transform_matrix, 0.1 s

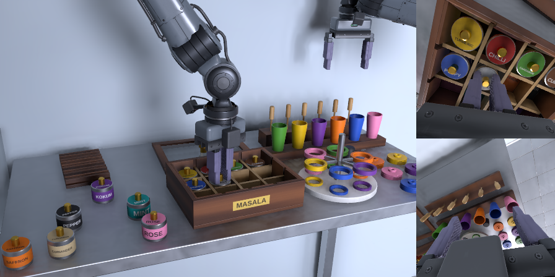R 377 -5 217, 0 0 -100, 0 -100 0, 94. L 49 374 58, 0 0 -100, 51 -86 0, 19. Base. Camera -786 469 479, 92 -8 -37, -8 -100 0
right matrix: 1.000 0.000 0.000 0.377 0.000 -1.000 0.000 -0.005 0.000 0.000 -1.000 0.217; gripper: 0.094
left matrix: 0.862 0.506 -0.002 0.049 0.506 -0.862 0.001 0.374 -0.001 -0.002 -1.000 0.058; gripper: 0.019
base: 0.000 0.000 0.000

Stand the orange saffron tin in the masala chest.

left matrix: 0.865 0.502 -0.002 0.049 0.502 -0.865 0.001 0.374 -0.002 -0.002 -1.000 0.066
